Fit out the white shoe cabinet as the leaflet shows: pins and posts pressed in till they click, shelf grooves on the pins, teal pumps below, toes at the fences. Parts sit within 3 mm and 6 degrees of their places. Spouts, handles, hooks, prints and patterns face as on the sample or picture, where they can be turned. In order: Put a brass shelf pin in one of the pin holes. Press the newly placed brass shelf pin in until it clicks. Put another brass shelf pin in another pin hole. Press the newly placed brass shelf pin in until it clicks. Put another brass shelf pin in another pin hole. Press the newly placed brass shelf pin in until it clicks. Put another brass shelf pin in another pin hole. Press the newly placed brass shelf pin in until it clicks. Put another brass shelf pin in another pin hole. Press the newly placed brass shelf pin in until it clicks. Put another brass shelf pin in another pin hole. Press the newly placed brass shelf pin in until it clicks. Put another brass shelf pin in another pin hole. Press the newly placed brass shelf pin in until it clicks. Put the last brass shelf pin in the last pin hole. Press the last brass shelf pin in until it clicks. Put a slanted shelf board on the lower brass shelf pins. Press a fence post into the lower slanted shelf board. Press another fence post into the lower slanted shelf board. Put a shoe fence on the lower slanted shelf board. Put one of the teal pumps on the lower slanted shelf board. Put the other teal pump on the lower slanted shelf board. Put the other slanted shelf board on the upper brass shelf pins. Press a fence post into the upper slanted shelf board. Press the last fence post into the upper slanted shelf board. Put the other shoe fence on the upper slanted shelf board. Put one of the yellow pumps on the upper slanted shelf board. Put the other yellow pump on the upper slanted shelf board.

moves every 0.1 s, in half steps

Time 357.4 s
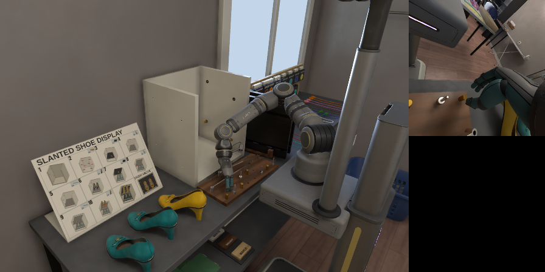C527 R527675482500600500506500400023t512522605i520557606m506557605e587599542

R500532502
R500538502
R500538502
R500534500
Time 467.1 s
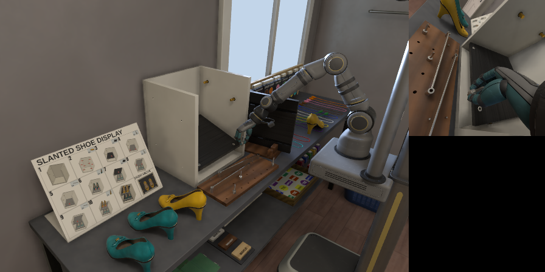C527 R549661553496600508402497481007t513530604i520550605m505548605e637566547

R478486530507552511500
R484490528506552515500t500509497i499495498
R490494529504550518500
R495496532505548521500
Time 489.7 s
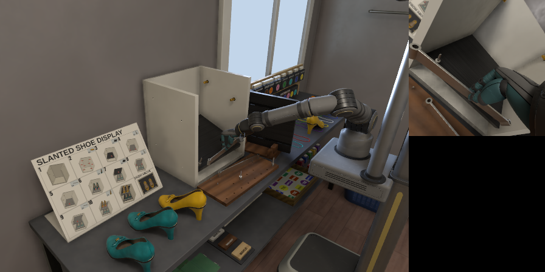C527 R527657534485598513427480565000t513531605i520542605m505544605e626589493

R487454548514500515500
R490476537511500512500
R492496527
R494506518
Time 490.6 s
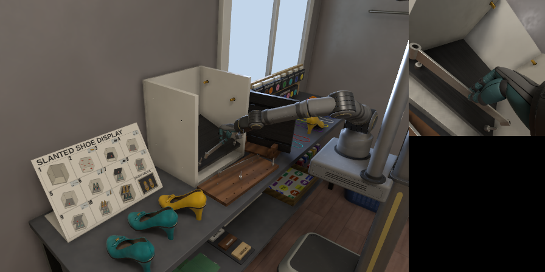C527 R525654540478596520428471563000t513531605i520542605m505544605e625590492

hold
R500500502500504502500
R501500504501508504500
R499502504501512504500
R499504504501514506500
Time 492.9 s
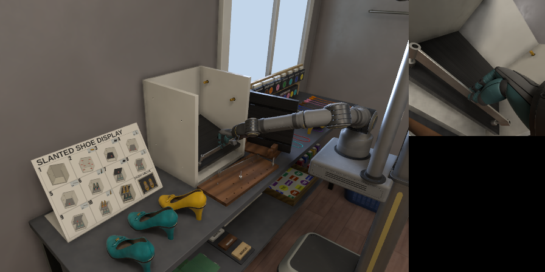C527 R523661542477595523438468571000t513531605i521542605m505544605e622600489

R495522505
R497518505
hold
hold
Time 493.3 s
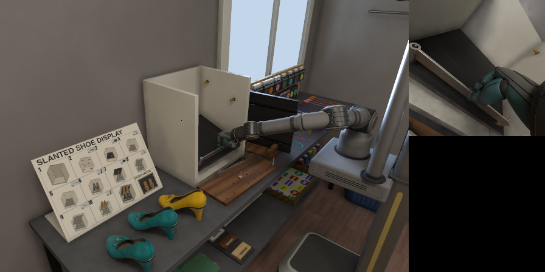C527 R522664543477595523438468571000t513531605i521542605m505544605e621603490

hold
R500500502
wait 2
Rt502510497i498497499m500497499
Rt500499500i500501500m500499500
Rm500501500
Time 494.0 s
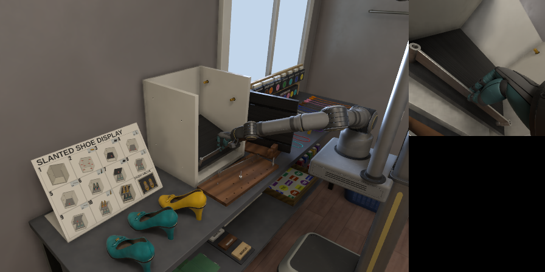C527 R522665543477595523438468571001t513530605i520542605m505544606e621603490

Rt500499500i500502501m500502500
Rt500499500i500503501m500503500
Rt501498500i500504501m500503500
Rt501492499i500513499m500508499
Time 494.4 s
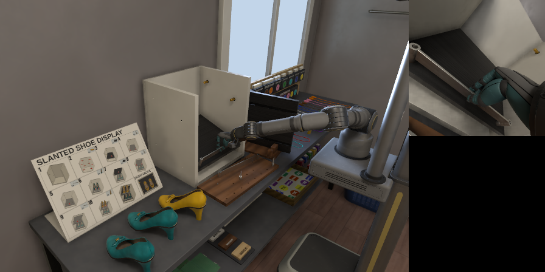C527 R522665543477595523438468571006t513528605i520545606m505548605e621603490

Rt500492499i500515500m500509499
Rt500496499m500507500
Ri500504500
Rt500501500i500499499
hold
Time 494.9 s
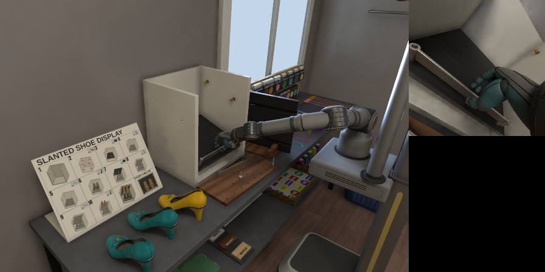C527 R522665543477595523438468571021t513523604i520555605m505556605e621603490

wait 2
R502494501
R506486499
R507472496t500494500i500506500m500506500
R509458496t500489500i500512500m500512500
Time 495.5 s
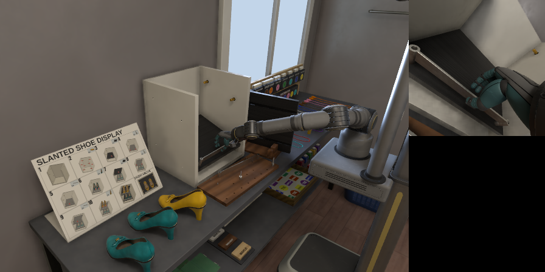C527 R523663543477595523438468571023t513522604i520557605m505557605e621602489

R509452512493500496500t500484500i500516500m500516500
R506454542483502490500t500482500i500518500m500518500
R502464569472504484500t500482500i500517500m500517500
R493476586464508478500
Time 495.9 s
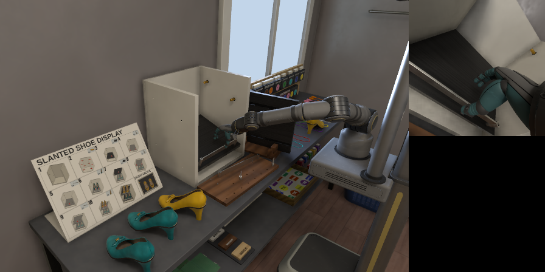C527 R524657546482597517437475574063t513502605i520578605m506578605e621593495

R490482570461512474500
R486482538463520472500
R488478501467528473500m500501500
R493474469473536473500
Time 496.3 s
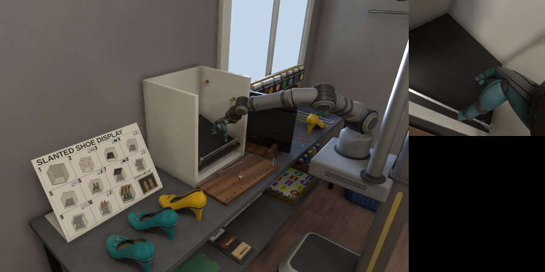C527 R522654553496600498442499582076t513495604i520583605m506583605e614590511

R501470459478542474500
R509468461480544476500
R524464472482546477500
R543460480487548478500
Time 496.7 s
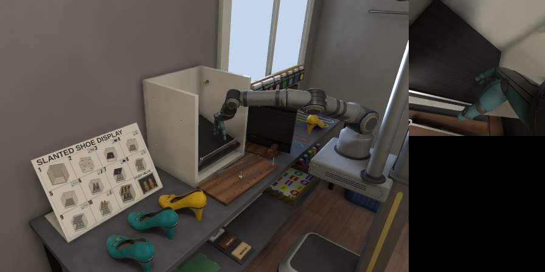C527 R523650547507599486463515592076t513495604i520583605m506584605e609597517

R564458483493550479500
R586458480501550479500
R605458476510550481500e536454434
R622460470516550482500
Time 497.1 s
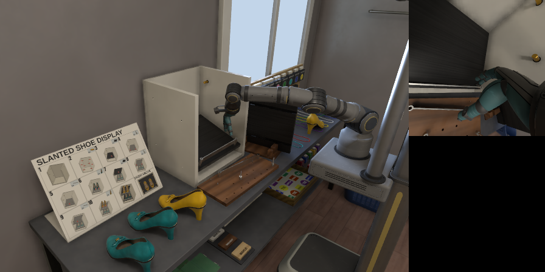C527 R534643544513598482491519598076t513495604i520583605m506584605e611595515

R630460466521548485500
R633464463524546486500
R625468465524540488500
R610474468522534491500
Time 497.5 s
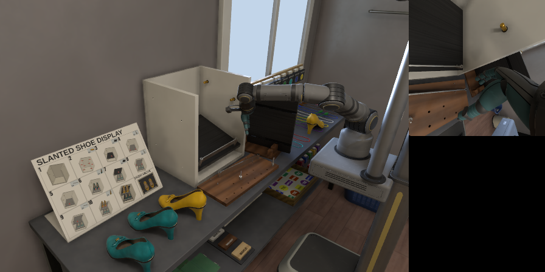C527 R554638538516598490516508598076t513495604i520583605m506584605e621586502

R589480475519526494500
R569486480515520494500
R548490487509514496500
hold
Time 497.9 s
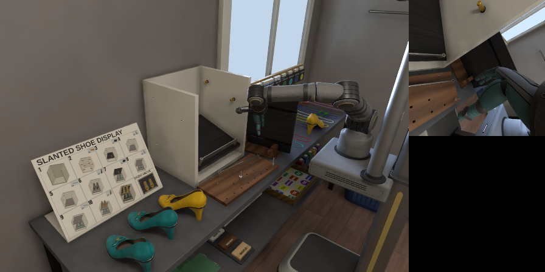C527 R566635535518598496529498596076t513495604i520583605m506584605e629582495

hold
hold
hold
hold
B500504500
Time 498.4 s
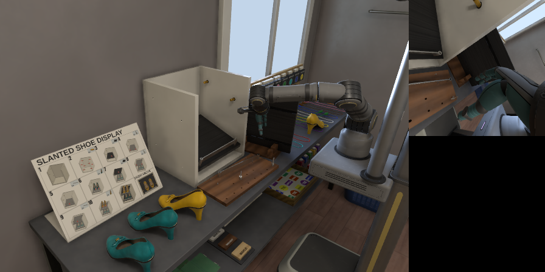C527 R567635534519598497530497595076t513495604i520583605m506584605e630582495

B501511500
R500500500 B502520500
B503528499
B503535499
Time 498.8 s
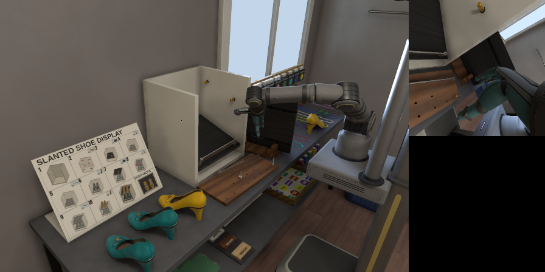C527 R562635529519598496530498595076t513495604i520583605m506584605e625582490

B504542499
B505549500
B505556499
B506561499
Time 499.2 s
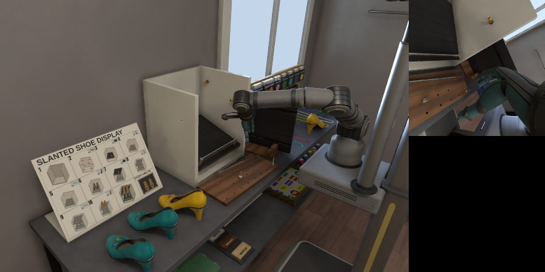C527 R548635516519598496530498595076t513495604i520583605m506584605e610582476

B506565499
B507569499
B507572499
B507574499
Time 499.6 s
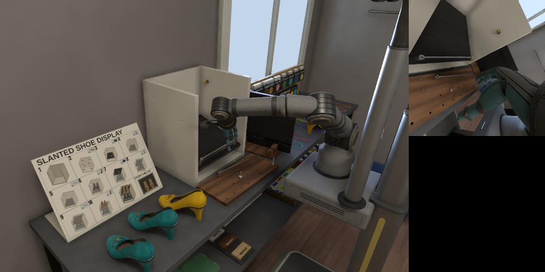C527 R528635497519598496531497595076t513495604i520583605m506584605e590582457

B507575499
B507575499
B507574499
B506572499
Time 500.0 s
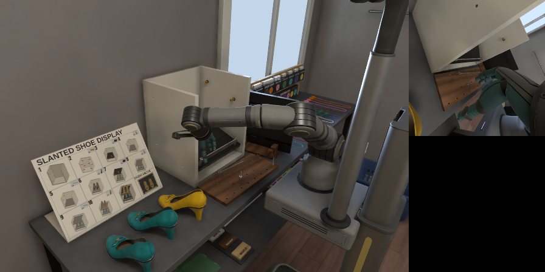C527 R505635475519598496531497595076t513495604i520583605m506584605e567582435

B506569499
B506565499
B506560499
B506555499
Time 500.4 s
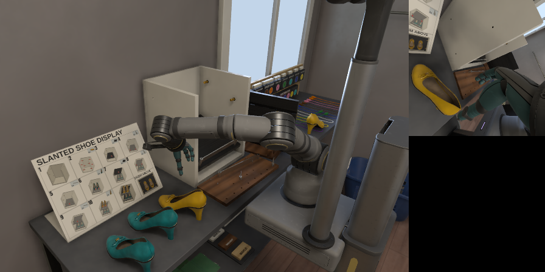C527 R485635457519598496531497595076t513495604i520583605m506584605e548582416

B505549499
B504543499
B503536500
B502528500
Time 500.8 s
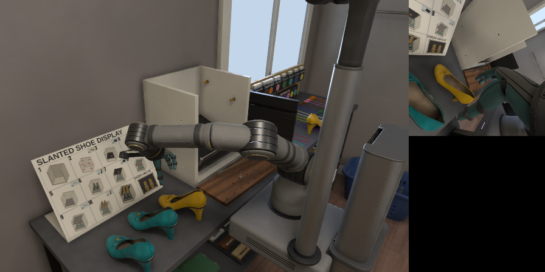C527 R472635444519598496531497595076t513495604i520583605m506584605e534582404

B502520500
B501511500
hold
hold
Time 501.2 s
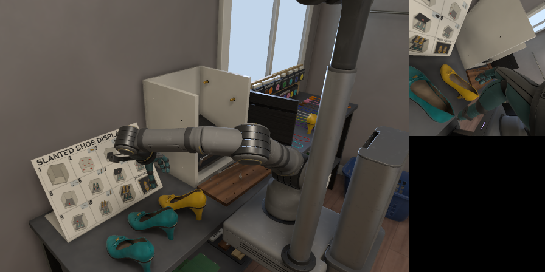C527 R468635440519598496531497595076t513495604i520583605m506584605e530582400

R497506505500502500500
R489516505498504499500
R481526508497508497500
R476534510497510497500
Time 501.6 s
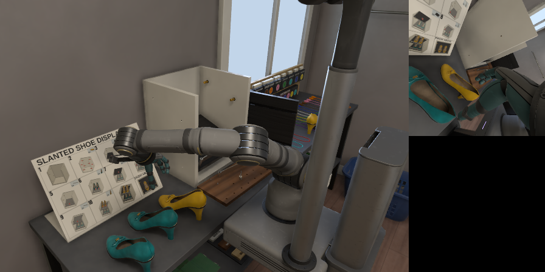C527 R467637441520598495533498594076t513495604i520583605m506584605e528583401

R466548514497516495500
R459562516495522495500
R454572521493524496500
R453576525493524496500
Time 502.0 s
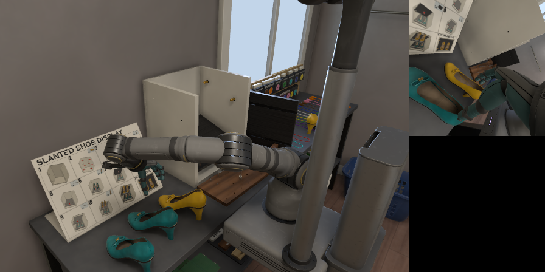C527 R461645443522597492542498591076t513495604i520583605m506584605e519591406

R464568523495520497500
R477560516495514497500
R490546509
R499536502498504500500
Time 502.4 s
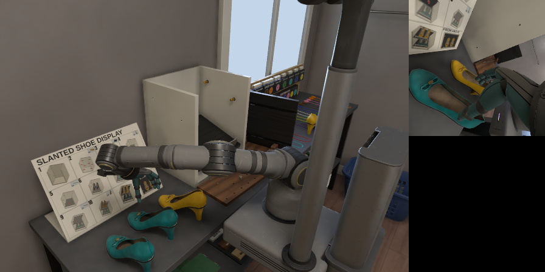C527 R456655445523597487550500587076t513495604i520583605m506584605e512600413

hold
hold
R502504501
hold
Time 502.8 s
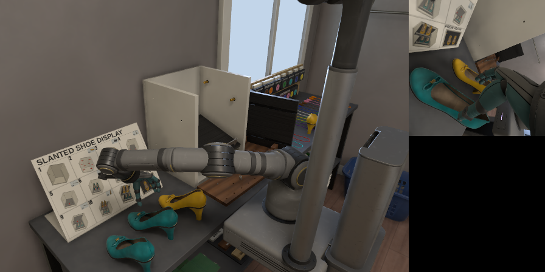C527 R456658445522597487551500586076t513495604i520583605m506584605e511601413

hold
hold
R502508500
R504518499
R505530497
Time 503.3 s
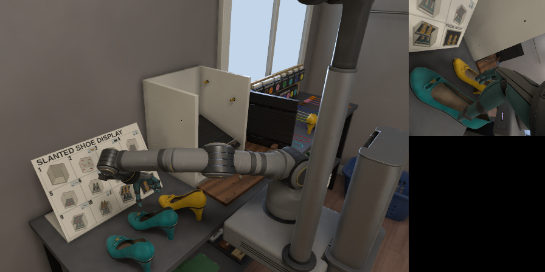C527 R457659445522597487551500586076t513495604i520583605m506584605e512601412

R509538496
R513554495
R515566492
R517570492
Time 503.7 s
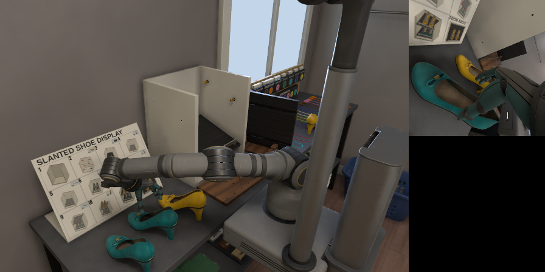C527 R458666444522597487551500586076t513495604i520583605m506584605e512603410

R517566492t500503500i500497500m500498500
R515554494t500505500i500495500m500495500
R511544495t500505500i500495500
R507532496t500505500i500495500m500495500
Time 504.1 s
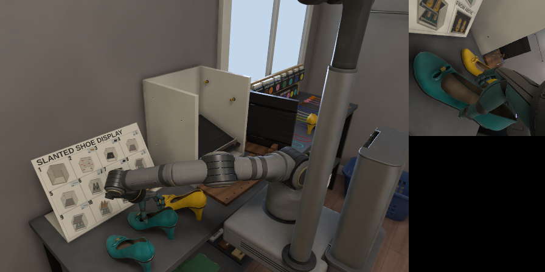C527 R460676443522597487551500586067t513500605i520578605m506580605e512606408

R506524499t500505500i500495500m500495500
R504514499t499505500i500495500m500495500
Rt499505500i500499500m500495500
Rt500499500i500501500m500495500
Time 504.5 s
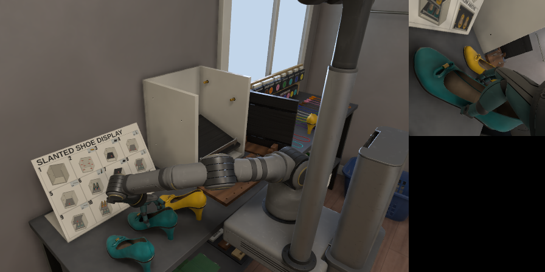C527 R461679442522597487551500586058t513504605i520575605m505574605e512607408

R502502501t500499500m500495500
Rt500506500i500496500m500498499
Rt501518499i499491500m500494499
Rt502529496i499486499m500490498
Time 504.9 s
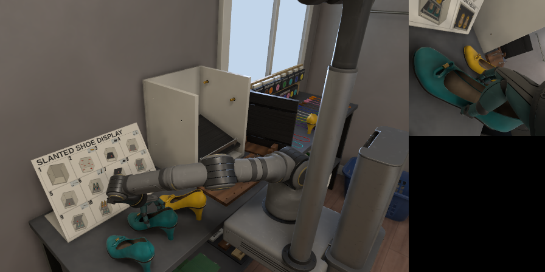C527 R461679442522597487551500586056t512505604i520574605m505572605e512607408

Rt502529496i499486500m500488498
Rt502529495i499484499m499485497
Ri499483499
hold
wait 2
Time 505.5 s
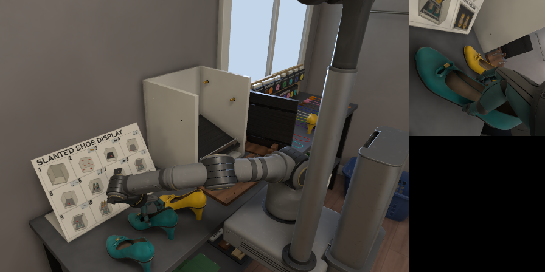C527 R461679442522597487551500586049t512509604i520571606m505569605e512607408

R500490502
R500478502
R499462504500498500500e505488495
R499446506500496500500
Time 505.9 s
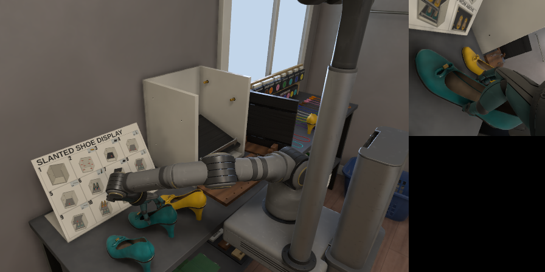C527 R461676442522597487550500586049t512509605i520571606m505569605e512606408

R497424515500488500500
R496404526498480500500
R495382538496470499500
R493366549496462499500
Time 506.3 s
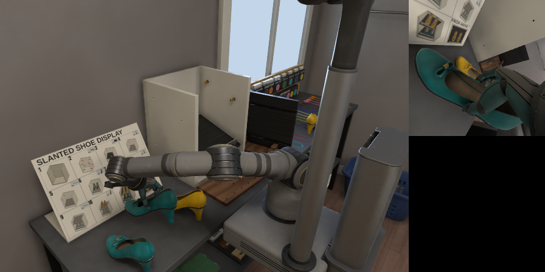C527 R460661446523596488541501591049t512509605i520571606m505569605e515599407

R491358558496456499500
R492354561496452501500
R490354564495450503500
R493352565495448503500e536430522
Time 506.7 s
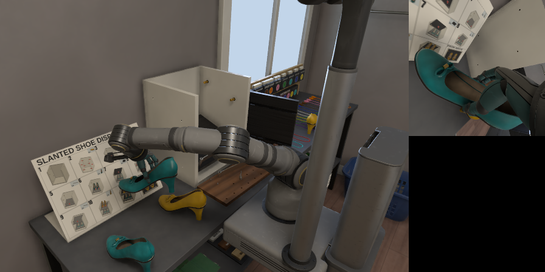C527 R458639455525596492516504599049t512509605i520571606m505569605e519587410

R493354565495446503500
R495354569497446503500
R496356571497446505500
R499358574499446506500
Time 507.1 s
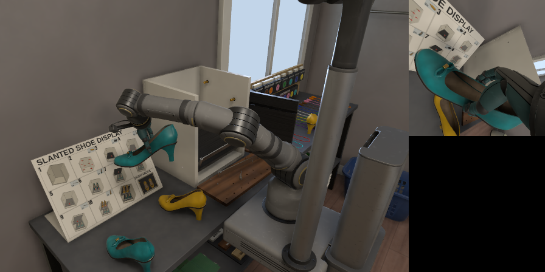C527 R457617466525597497487507599049t512509605i520571606m505569605e525577415

R501360574499446506500
R503362575499446506500
R508366578499446506500
R511370582500446508500
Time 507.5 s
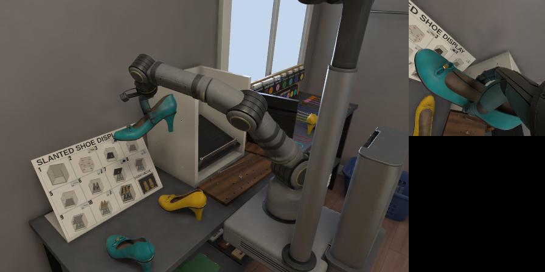C527 R457596477522598503459506591049t512509605i520571606m505569605e530570423

R518376584502446508500
R522380585504446509500
R529388590506446509500
R536396594506448509500
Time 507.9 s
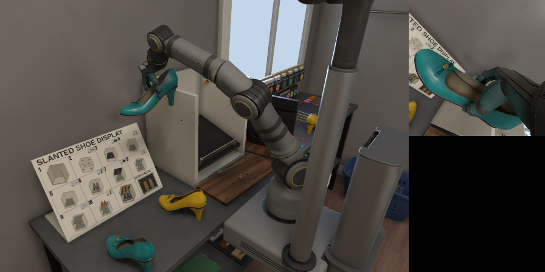C527 R460578490516598510435503576049t512509605i520571606m505569605e534566433

R546406600508448508500
R554416607510448508500
R565430612514448507500
R575442618515448505500
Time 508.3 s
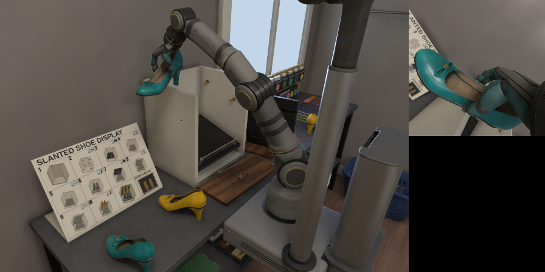C527 R468566507508598518417497555049t512509605i520571606m505569605e538564444

R586458622519450504500
R593470624519452502500
R598486623520456499500
R602498622520458497500
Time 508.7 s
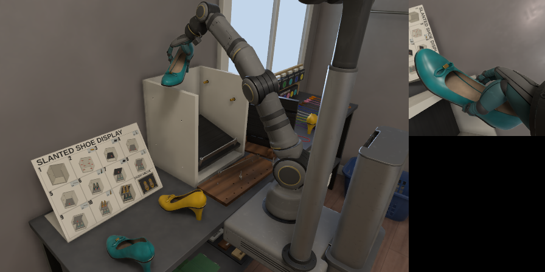C527 R482562526501596529405492531049t512509605i520571606m505569605e543564454

R604510620521460495500
R605522617521462493500i499486498m500488498
R600544610518462490500
R587566601518460488500
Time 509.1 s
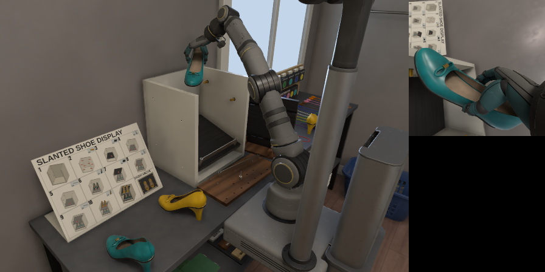C527 R497566544498592539401493510049t512509605i520571605m505569605e548566465

R564594582514454489500e516520541
R538616559512450491500e507512521
R513632538511448495500
R493640522510448498500
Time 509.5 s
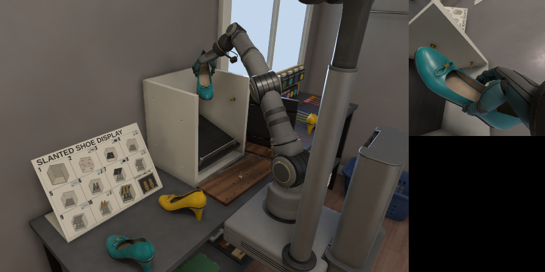C527 R503583554491590543401498484049t512509605i520571605m505569605e550568470

R480644511508446500500
R472646502508446500500
R467646498509446502500
R462646495509446502500
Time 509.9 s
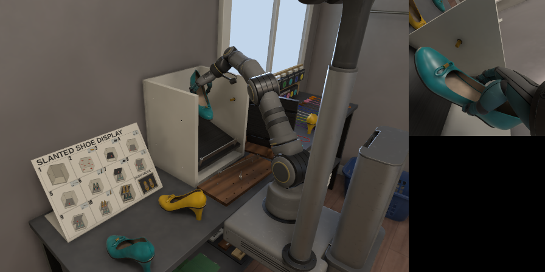C527 R498606555478588542410499456049t512509605i520571605m505569605e550571473

R459646493509446502500
R458646495507448503500
R462636495507454503500
R466620496505462503500
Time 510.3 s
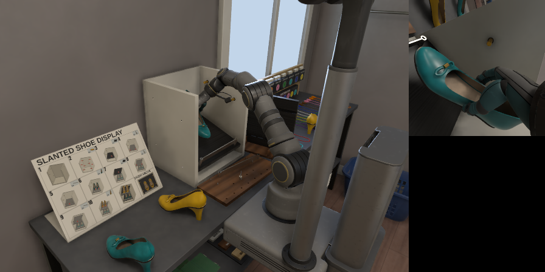C527 R491628554466586538425500434049t512509605i520571605m505569605e547578480

R473594498505472503500
R480572501502482501500
R486550503502490501500
R493536504502494500500
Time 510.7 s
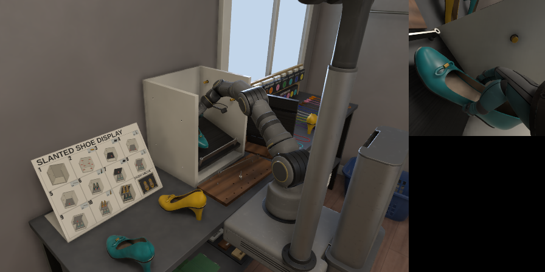C527 R488640554461585536433500426049t512509605i520571605m505569605e545586484

R495520503
R498510500
hold
hold
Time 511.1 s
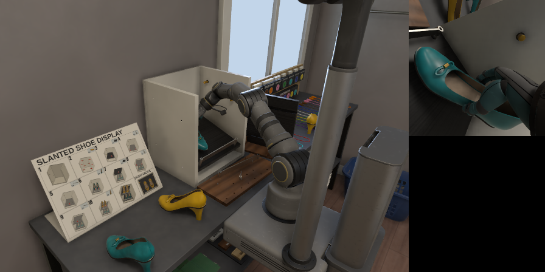C527 R487642554461585536433501425049t512509605i520571605m505569605e545587485

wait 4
R500498498
hold
hold
hold
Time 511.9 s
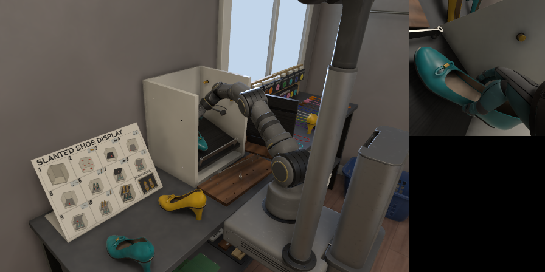C527 R487642554461585536433501425049t512509605i520571605m505569605e544587485

R500496500
hold
hold
R502504500e494504499
R504512499500498502500e494506499
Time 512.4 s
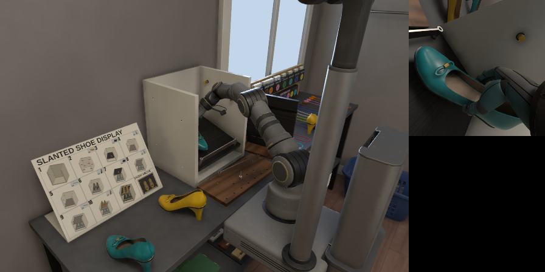C527 R487642554461585536433501425049t512509605i520571605m505569605e544587485

R503520497e494506501
R505526497
R508528492500498500500
R512528489500498500500
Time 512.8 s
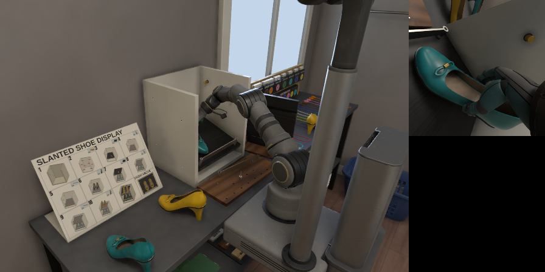C527 R488647553460585535434500425049t512509605i520571605m505569605e544588485

R515524486
R515518486
R513512487
R510506489
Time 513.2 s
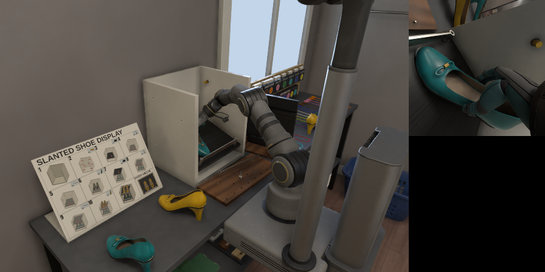C527 R490650551460584535435500424049t512509605i520571605m505569605e544586484

R507504494
hold
hold
hold
